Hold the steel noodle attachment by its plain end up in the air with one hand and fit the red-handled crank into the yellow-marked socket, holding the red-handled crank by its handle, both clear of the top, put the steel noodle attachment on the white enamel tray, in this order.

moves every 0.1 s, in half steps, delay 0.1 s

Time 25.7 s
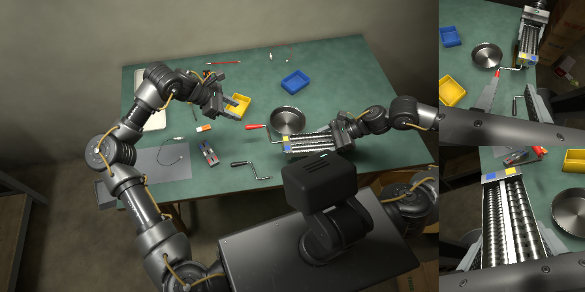C560 R566732384425565492489500599074e671679364 L497692391574567509511501401044e414662327

B500500586
B500500585
B500500585
B500500584
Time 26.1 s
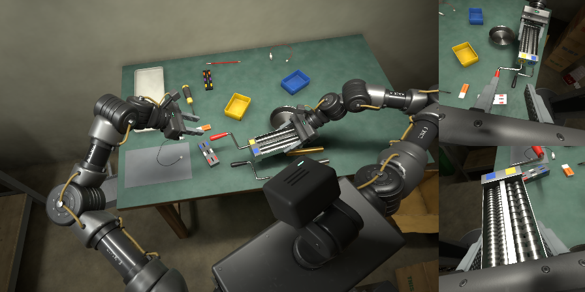C560 R536732386429565473464500593074e642679393 L467692375569567527535501407044e403662293

B500500581
B500500579
B500500574
B499500569
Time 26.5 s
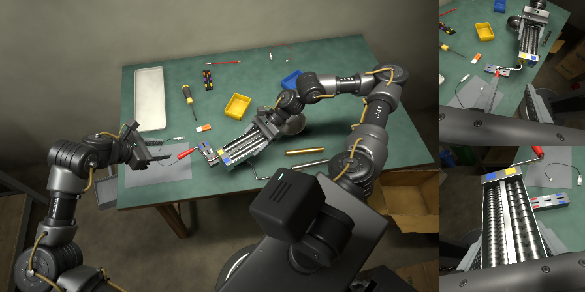C560 R507732381438565457443500582074e610679413 L443692354561567543557501418044e400662260

B499500565
B500500560
R502492499 B501500553
B500500547
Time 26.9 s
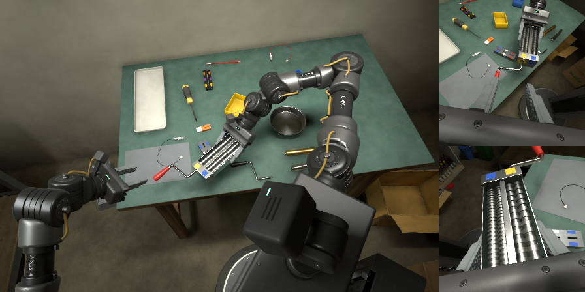C560 R489732373445565447430500572074e588679420 L430692336553567552570501428044e402662240

R503494501 B500500540
L504498500 B500500533
L504498500 B500500524
B500500517
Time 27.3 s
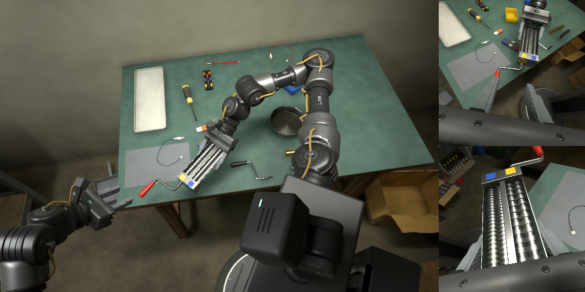C560 R475732366453565441421500562074e567679425 L421692321545567559578501438044e407662221

R503494501498502504500 L502500503500502500500 B500500509
hold
L503498501
hold
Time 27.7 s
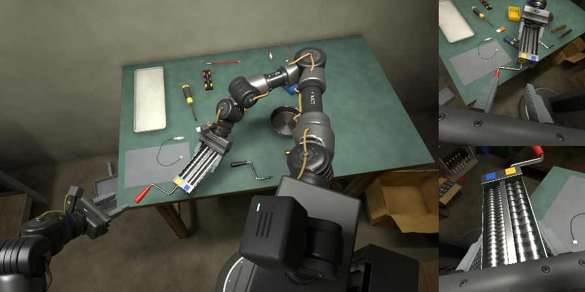C560 R473732364454565440420499561074e564678426 L420692319545567559579501439044e408662220

hold
hold
R494496506498506504500
R486496516498512504500
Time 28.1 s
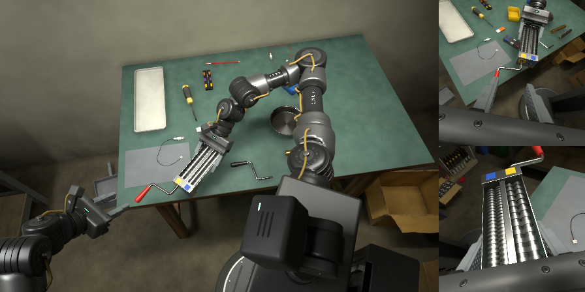C560 R473732364453565440421499561074e565678426 L420692319544567559579501439044e408662220

R475496529495522503500
R465496538495530503500
R459498544498538504500
R457496545498538504500
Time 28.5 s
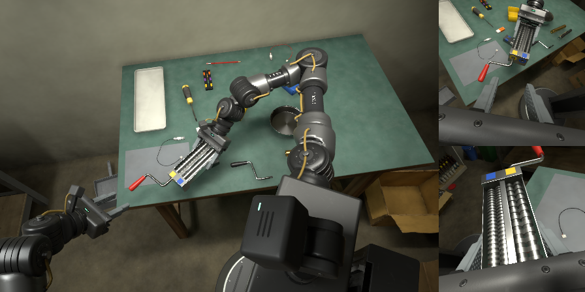C560 R467733371443565449433500574074e566679426 L420692319544567559579501439044e408662220

R455496546496538505500
R456496548496538505500
R456496548499538505500
R456496548499538505500
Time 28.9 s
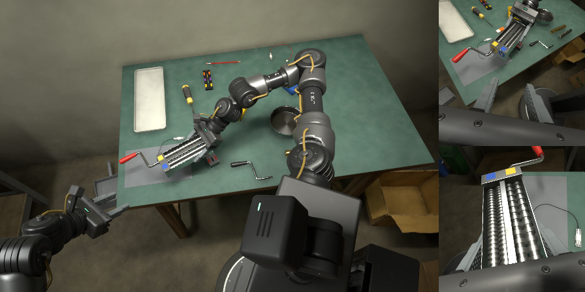C560 R458734381431564466456500590074e564680426 L420692319544567559579501439044e408662220

R456496548499538505500
R458496547499538505500
R458494547499538505500
R459494548499538505500
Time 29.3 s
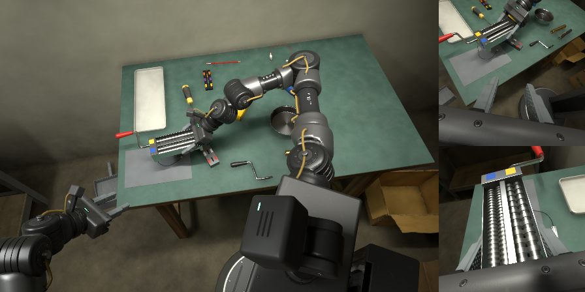C560 R449734391424564487483500599074e558683426 L420692319544567559579501439044e408662220

R459494548499538505500
R461494547499538505500
R461494547500538504500
R461496547501538506500e442506498
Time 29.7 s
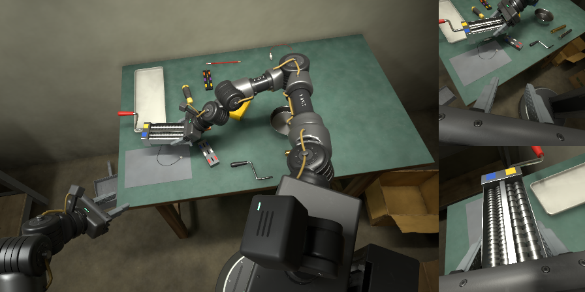C560 R441735401423564508511501599074e549685426 L420692319544567559579501439044e408662220

R461496547501538506500e439504493
R462494549503538505500e440506490
R461490547503538505500e438506486
R464494545503538505500e434506484
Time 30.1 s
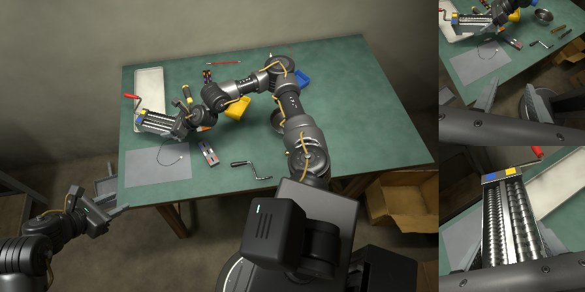C560 R433735412428563529539501592074e535686425 L420692319545567559579501439044e408662220

R466498544503538505500e430508482
R465496547503538505500e427506476
R464494545505536504500e428504474
R465492547505536504500e426504468
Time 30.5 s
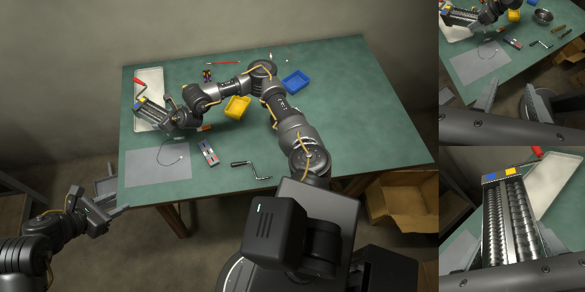C560 R427737420437563546560502580074e524687423 L420692319544567559579501439044e408663220

R466492544505536504500e426504463
R467494546504538502500e426504459
R466492544505538501500e424502455
R468494543507538503500e426500451
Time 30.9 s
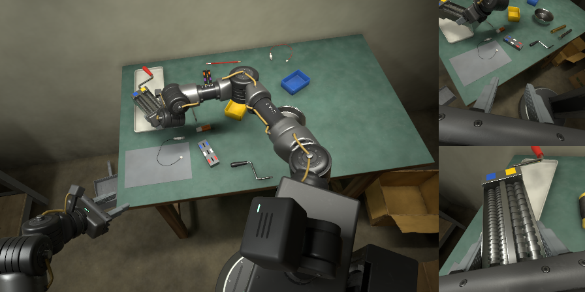C560 R420737430452563561580502561074e508688416 L420692319544567559579501439044e408662220

R468496543507538503500e428500450
R469494545507538503500
R469496542505538501500
R472498538505536501500
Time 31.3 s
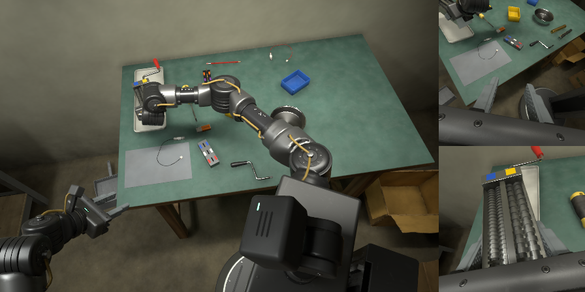C560 R413738440471563572593501536074e493688407 L420692319544567559579501439044e408662220

R477508531507530500500
R483522522507520500500
R493542511507512500500
R500550504
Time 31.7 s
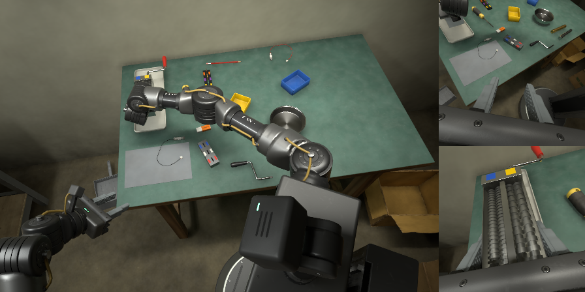C560 R407742447488563577599502514074e479688394 L420692319544567559579501439044e408662220

R503546501
R502528499
R502510496
hold
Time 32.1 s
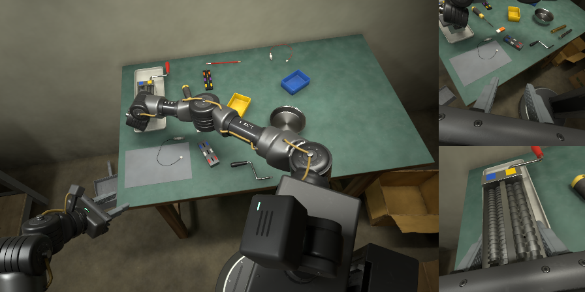C560 R407751448489562578599501513074e479692392 L420692319545567559579501439044e408662220

R501492497
R502494499506500499500
R502494499508500498500
hold
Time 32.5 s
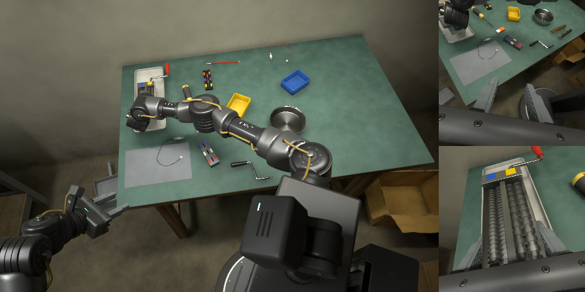C560 R407752448489562578599501513074e478692391 L420692319545567559579501439044e408662220

R501492497507500500500
R501492497507500500500
hold
R502492499
